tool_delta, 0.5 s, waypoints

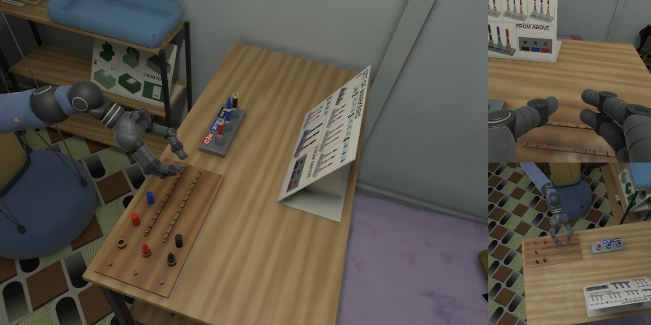R -117 729 620, 79 58 -19, -25 2 -97, 30, tips 0 -27 176, 15 26 178, -15 25 178. Base. Camera 886, 6 76 65, 100 -8 0

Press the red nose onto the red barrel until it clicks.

R437693512462504524499t500500500i500500500m500500500 B500500500
